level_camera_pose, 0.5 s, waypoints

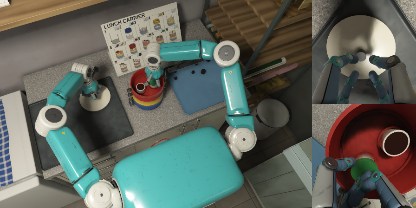R -8 1001 615, 0 100 0, -42 0 91, 47, tips 0 -28 122, -17 0 78, 0 33 126, 11 0 102. L -326 1088 589, 0 100 1, 91 -1 41, 31, tips 0 22 123, 23 0 123, 0 -23 123, -22 0 123. Base. Camera 1156, 0 90 44, 100 0 0
R498750404500600500458500591047t500500500i500500500m500500500r500500500 L419772397500600501591499541031t500500500i500500500m500500500r500500500 B500500500

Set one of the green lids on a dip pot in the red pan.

R498752404500600500458500591032t500498500i500500501m500499499r503500497 Lt500500499i501500499
